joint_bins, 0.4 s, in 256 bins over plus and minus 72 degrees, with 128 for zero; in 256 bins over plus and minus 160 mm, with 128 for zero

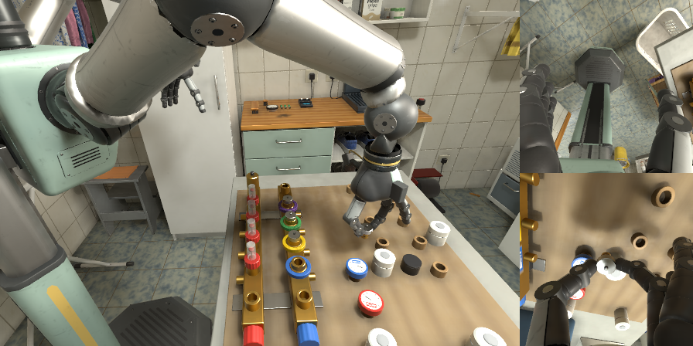R joints 18 120 -44 99 -62 24 121, 297 -668 99, 1 -1 -100, 86 -52 1, 19, tips 0 -20 145, 23 84 143, 0 17 146, -23 85 142. L joints 136 6 -106 106 -65 41 -76, 408 -47 239, 0 0 -100, 0 -100 0, 126, tips 0 76 145, 23 -74 147, 0 -74 147, -23 -74 147. Torso joints 738. Base. Camera -152 -726 482, 70 49 -52, 56 -83 -4

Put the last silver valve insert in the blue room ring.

155 149 105 159 131 126 155 9 128 128 128 128 126 129 128 128 128 128 124 129 128 128 128 128 128 128 128 255 128 128 128 128 128 128 128 128 128 128 128 128 129 128 128 128
